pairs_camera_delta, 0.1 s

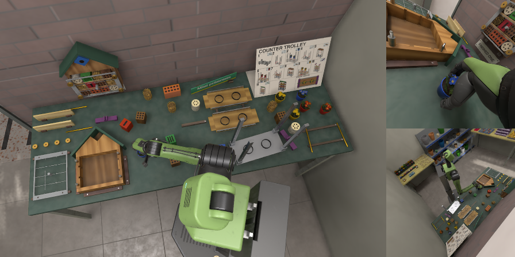R -273 125 1399, 0 38 92, -84 -51 21, 67, tips 15 6 124, 24 88 126, 7 88 126, -10 40 66. Base. Camera 1381, -1 -38 -92

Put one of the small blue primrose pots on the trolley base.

position x=+0 y=+0 z=+0 rotation rx=+0.1 ry=+0.0 rz=+0.1 grip=-10 thumb thumb_x=+0 thumb_y=+6 thumb_z=+0 index index_x=+0 index_y=-3 index_z=+0 middle middle_x=+0 middle_y=-5 middle_z=+0 ring ring_x=+0 ring_y=+0 ring_z=+0
